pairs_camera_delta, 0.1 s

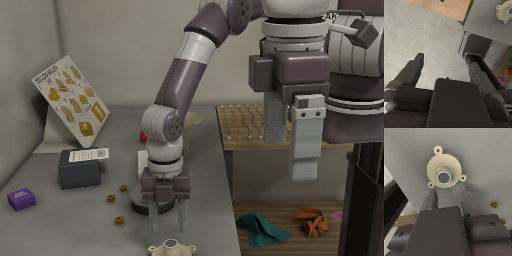R -48 200 856, 3 93 36, -100 1 6, 46. L 115 26 493, 3 93 36, -10 -35 93, 94. Base. Camera 1399, -3 -93 -36

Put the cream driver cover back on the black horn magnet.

R: position x=+5 y=+12 z=-16 rotation rx=-0.5 ry=-2.2 rz=-0.8 | L: position x=+0 y=+0 z=+0 rotation rx=+0.0 ry=+0.0 rz=+0.1 | base forward=+0 left=+0 turn_left=+0.0
